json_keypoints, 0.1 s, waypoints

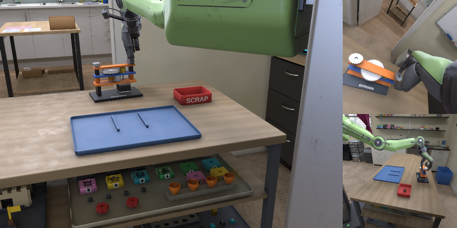R 645 -499 986, -14 2 -99, 70 -71 -12, 19, tips 15 24 124, 15 71 125, 7 44 66, -10 42 59. Base. Camera -135 445 1245, 51 -78 -36, -84 -54 -1
{"arm": {"points": [662.6, -501.5, 1105.0, 631.7, -485.6, 988.5, 658.8, -513.1, 984.0], "thumb": [15.0, 23.5, 124.2], "index": [15.4, 70.7, 125.2], "middle": [6.9, 44.0, 65.9], "ring": [-10.2, 42.0, 58.8]}, "base": [0.0, 0.0, 0.000]}

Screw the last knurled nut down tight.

{"arm": {"points": [670.1, -483.3, 1103.0, 628.7, -488.0, 988.8, 661.3, -508.3, 984.4], "thumb": [15.5, 22.7, 124.2], "index": [15.4, 69.9, 125.2], "middle": [6.4, 42.7, 71.2], "ring": [-10.2, 40.2, 63.2]}, "base": [0.1, 0.0, 0.000]}
